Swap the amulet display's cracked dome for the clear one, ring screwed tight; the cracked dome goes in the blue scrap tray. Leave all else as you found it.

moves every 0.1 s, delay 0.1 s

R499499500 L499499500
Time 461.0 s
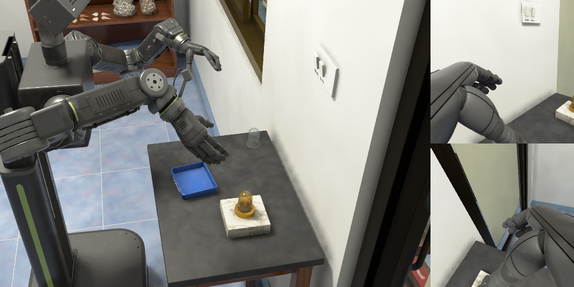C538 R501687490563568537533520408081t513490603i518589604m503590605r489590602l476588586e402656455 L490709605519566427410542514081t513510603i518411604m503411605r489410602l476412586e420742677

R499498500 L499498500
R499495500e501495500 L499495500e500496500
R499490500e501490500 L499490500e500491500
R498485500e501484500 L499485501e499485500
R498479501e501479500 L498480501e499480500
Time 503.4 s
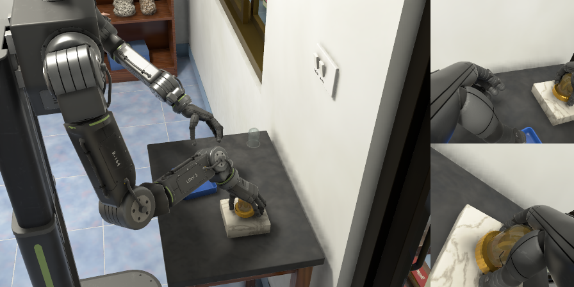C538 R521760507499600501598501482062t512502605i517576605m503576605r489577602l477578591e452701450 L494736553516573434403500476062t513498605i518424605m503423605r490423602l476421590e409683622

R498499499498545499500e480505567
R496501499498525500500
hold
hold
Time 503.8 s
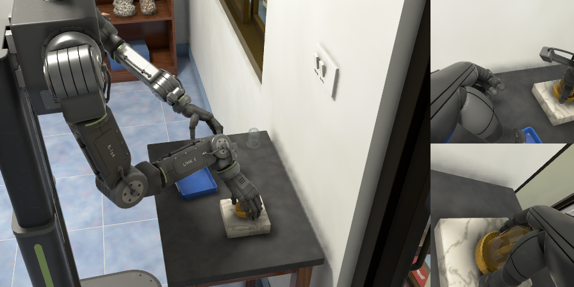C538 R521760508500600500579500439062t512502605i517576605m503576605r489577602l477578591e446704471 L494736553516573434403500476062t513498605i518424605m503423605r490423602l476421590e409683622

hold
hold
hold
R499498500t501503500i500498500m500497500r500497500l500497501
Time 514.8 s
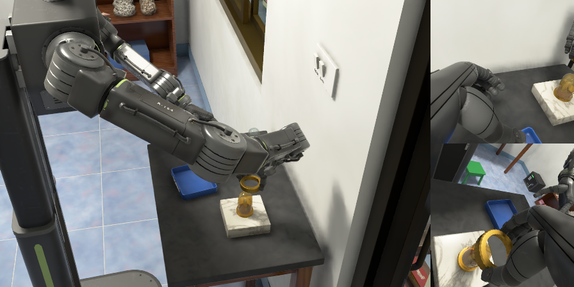C538 R525733504500600499423501564049t513509604i518571605m503570605r489563602l477565592e500658443 L494736553516573434403500476062t513498605i518424605m503423605r490423602l476421590e408683622

R520499478500525500500 L500500497500499500500
R520499478500525499500 L507503484500494500500
R520499478500525499500 L514508468500488499500
R520499478501525499500 L520511456500483499500
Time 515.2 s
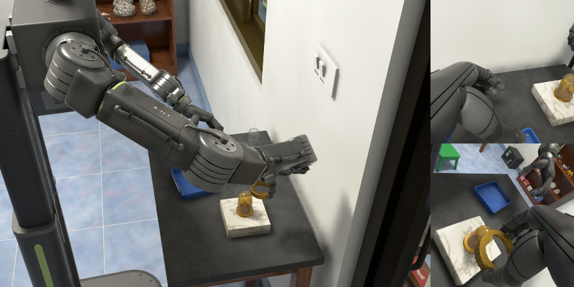C538 R532733497500600499444501583049t512509604i518571605m503570605r489563602l477565592e497657436 L495736552517573434403500475062t513498605i518424605m503423605r490423602l476421590e408684621

R521499478501525500500 L522512451500480499500e500546425
R521499477500525500500 L523512449500479500500e502540419
R520499478500525500500 L523512449500478500500e505533414
R520499479500525499500 L524512449500478500500e507525411
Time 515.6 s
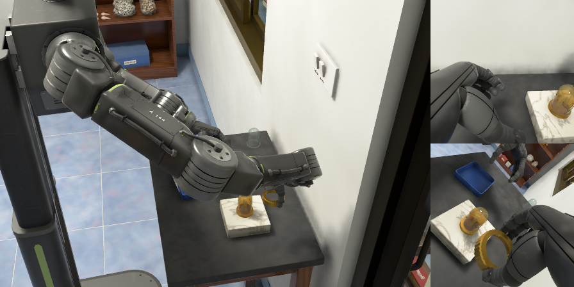C538 R539733490500600500470500595049t512509604i518571605m503570605r489563602l477565592e494657430 L502740537530573438410500457062t513498605i518424605m503423605r490423602l476421590e408698599

R519499480500524499500 L522511451501480500500
R513499486500518499500t503534491 L515507464501486500500
R507499492
L502501493500496500500
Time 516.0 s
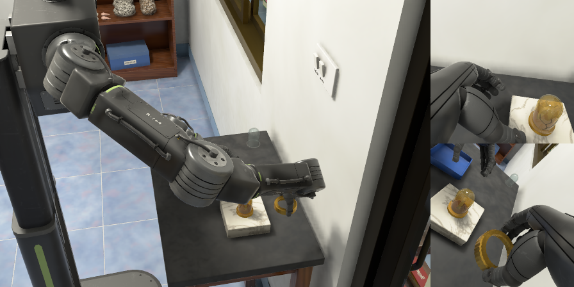C538 R545733483500600500496500600049t512509604i518571605m503570605r489563602l477565592e492656426 L510744522542573446421500439062t513498605i518424605m503423605r490423602l476421590e410705573

hold
L499500501
hold
hold
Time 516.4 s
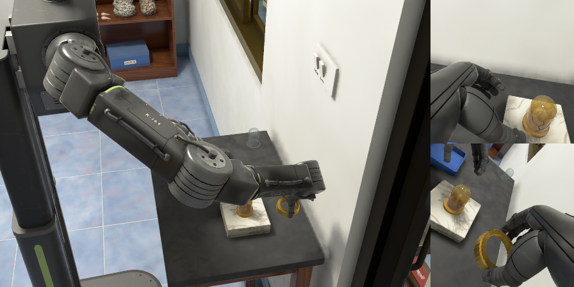C538 R546733483500600500499500600049t512509604i518571605m503570605r489563602l477565592e492656426 L511744520544573448423500436062t513498605i518424605m503423605r490423602l476421590e410705570

hold
R497499501 L499500502
R497499502
Rt504535491
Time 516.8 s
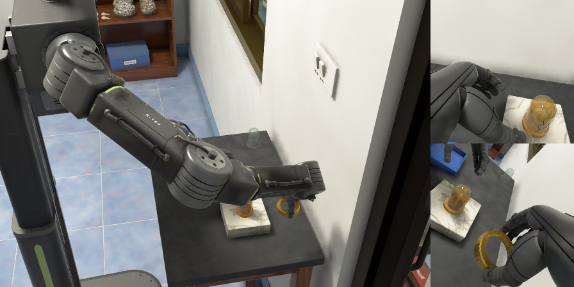C538 R546733482500600500499500600049t512509604i518571605m503570605r489563602l477565592e492656426 L511745520544573448423500436062t513498605i518424605m503423605r490423602l476421590e410705569

hold
hold
L507505490
L515511480500500499500
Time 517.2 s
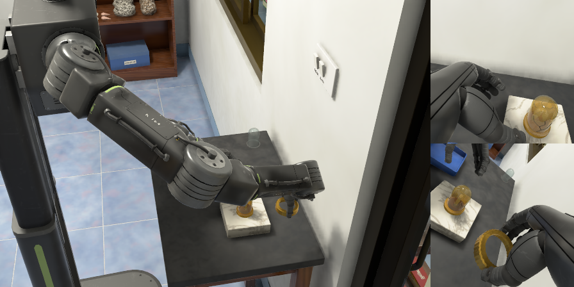C538 R546733483500600500499500600049t514509605i518571605m503570605r489562602l477565592e492656425 L511745520544573448423500436062t513498605i518424605m503423605r490423602l476421590e410705570

L522515472e529497475
L523516471e536495480
L520514475e537493488
L515511481e533493493
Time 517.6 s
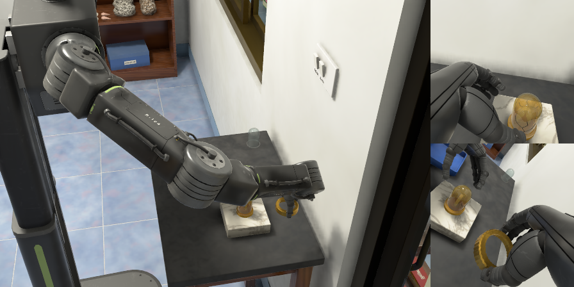C538 R546733483500600500499500600049t514509605i518571605m503570605r489562602l477565592e492656425 L517749513544573448423501436062t513498605i518424605m503423605r490423602l476421590e418704563

L509506489
hold
R498498501
hold
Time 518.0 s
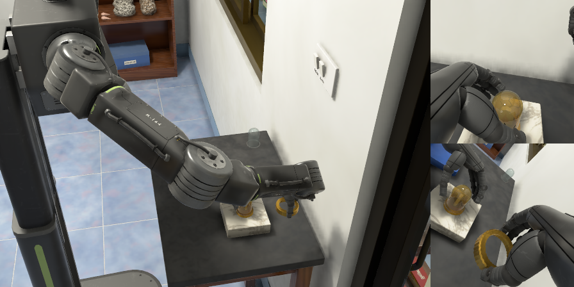C538 R546733483500600500499500600049t514509605i518571605m503570605r489562602l477565592e492656425 L521752507544573448423501436062t513498605i518424605m503423605r490423602l476421590e426703561

hold
hold
Lt500495500i500505500m500506500r500506500l501510502
L499499501t500489500i500510500m500511500r500511500l501516502
Rt501535491 Lt500489500i500511500m500512500r500512500l500515501
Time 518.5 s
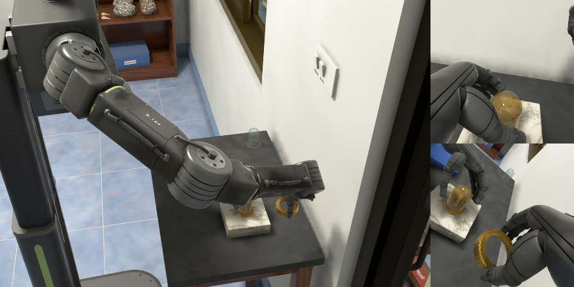C538 R546733483500600500499500600049t514509605i518571605m503570605r489562602l477565592e492656425 L521752507544573448423501436060t513497605i518425605m503424605r490424602l477423591e426703561

Lt500490500i500511500m500512500r500512500l500510500
Lt500490500m500507500r500505500l500503500
Lt500495500i500506500m500505500r500505500l500502500
Lt500498499i500502499m500502499r500505500l500502500
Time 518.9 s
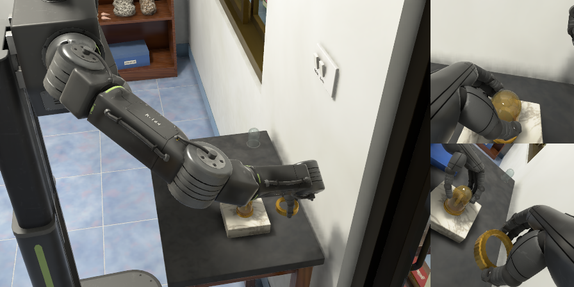C538 R546733483500600500499500600049t513509605i518571605m503570605r489562602l477565592e492656425 L521752507544573448423501436036t513486605i518438606m503437606r490438602l477439592e426703561

Lt500489498i500506499m500504499
Lt501480495i500509498m500506498
Lt501478494i500510497r500503499
L499496501t501477494i499513497m500509498r500504499l500502500
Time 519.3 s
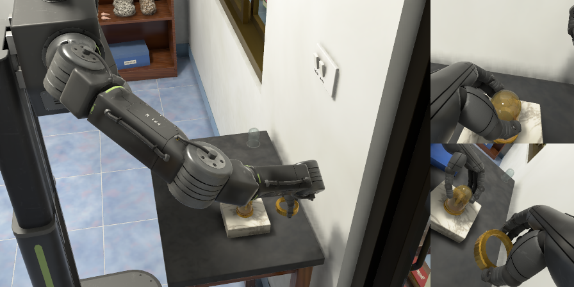C538 R546733483500600500499500600049t513509605i518571605m503570605r489562602l477565592e492656425 L521752507544573448423501436034t513485604i518439605m503438605r489442602l477441592e426703561

L499491501l500503500e504500506
L499482501e507499512
L499471500e507499515
L497461502e503499515
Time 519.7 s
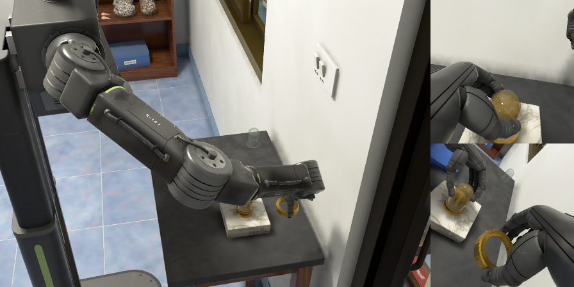C538 R546733483500600500499500600049t513509605i518571605m503570605r489562602l477565592e492656425 L521750507544573448423501436033t514484604i517440605m503439605r489443602l477443592e427703563

L495453503e500500514
L487459512500499500500
L475473523500497500500
L463490535500495500500
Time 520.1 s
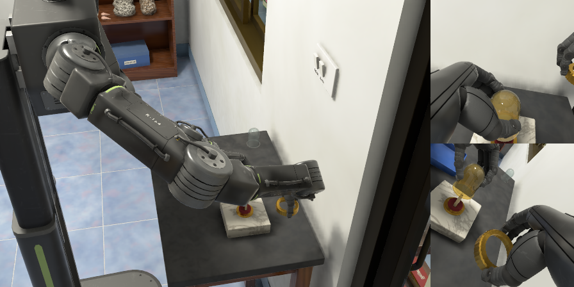C538 R546733483500600500499500600049t513509605i518571605m503570605r489562602l477565592e492656425 L520737509544573448424501436033t514485604i517440605m503439605r489443602l477444592e426703568

L455500544500493500500
L451505548500493499500
L449507550500492499500
L450509549500492500500t499477494i500512497
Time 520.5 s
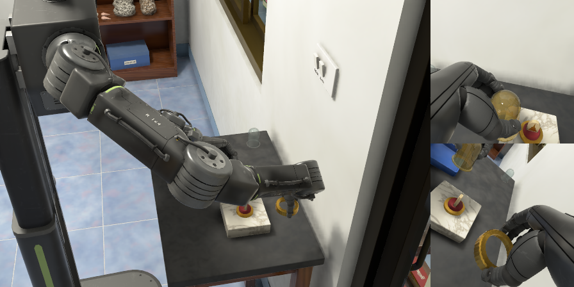C538 R546733483500600500499500600049t513509605i518571605m503570605r489562602l477565592e492656425 L508734521547573451428500431033t514485604i517440605m503439605r489443602l477444592e413704577

L451510548500492500500
L456514543500493500500
L462520537500495499500
L473529527500496499500e476491514
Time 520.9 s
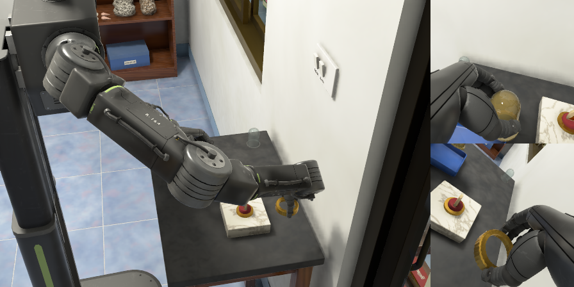C538 R546733483500600500499500600049t513509605i518571605m503570605r489562602l477565592e492656426 L492738536551573455434500425033t513485604i517440605m503439606r489443602l477444592e396702587

L483540516e489497504
L492538508
L496526503
hold
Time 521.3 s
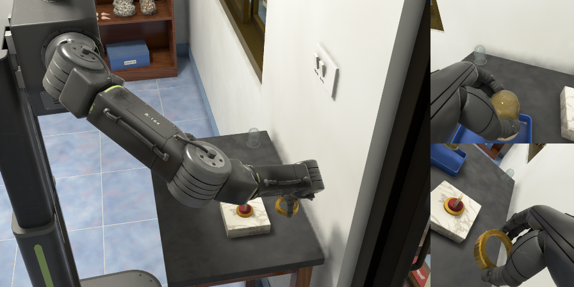C538 R546733483500600500499500600049t513509605i518571605m503570605r489562602l477565592e492656426 L486748543553573457436501423033t513485604i517440605m503439606r489443602l477444592e390700590

hold
hold
hold
L500510500500500501500
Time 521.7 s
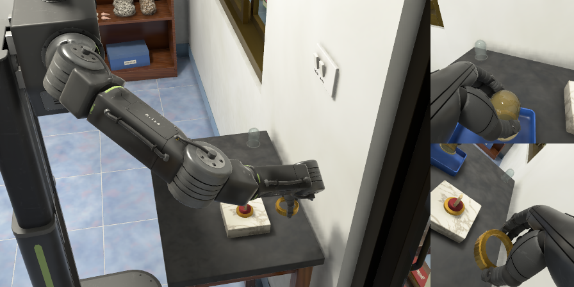C538 R546733483500600500499500600049t513509605i518571605m503570605r489562602l477565592e492656425 L485752543553573457436501423033t513485604i517440605m503439606r489443602l477444592e390700589

L500519499
L500525499
L499524500500500501500
L499519500
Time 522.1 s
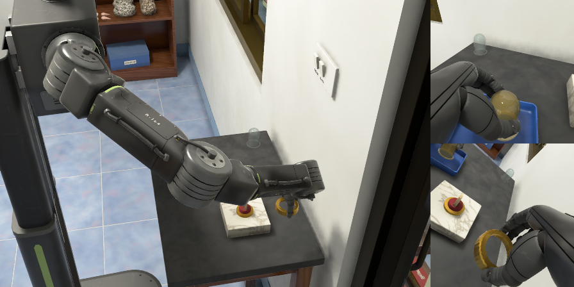C538 R546733483500600500499500600049t513509605i518571605m503570605r489562602l477565592e492656425 L486757543553573457436500423033t513485604i517440605m503439606r489443602l477444592e391701587

L499514500
L499508500
hold
hold
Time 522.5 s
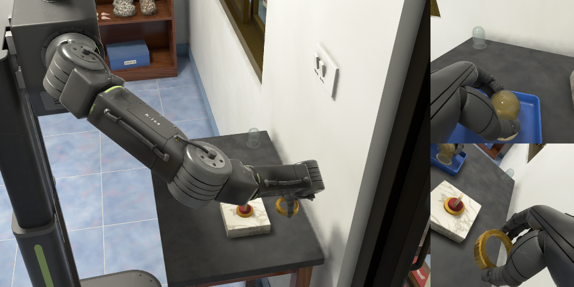C538 R546733483500600500499500600049t513509605i518571605m503570605r489562602l477565592e492656425 L486762543552573457436500423033t513485604i518440605m503439606r489443602l477444592e392702585

hold
Lt499483496i500509498m501507498
Lt500494499i500503499m500502499r500501500
Lt500501500i500499500m500499500r500499500l500499500
Lt500501500i500498500r500498500l500498500
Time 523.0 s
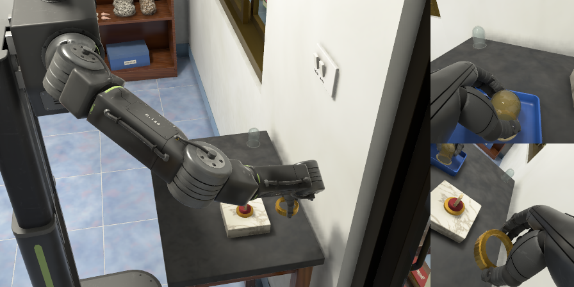C538 R546733483500600500499500600049t513509605i518571605m503570605r489562602l477565592e492656426 L486762543552574457436500423034t513486604i518440605m503439605r489443602l477444592e392702585

Lt500501500i500498500m500498500r500498500l500497500
L498497501t500501500i500497500m500497500r500497500l500497500
L497482502t500504500i500494500m500494500r500493500l500493500e497497509
L496465504t500509500i500489500m500490500r500488500l500484500e493494516
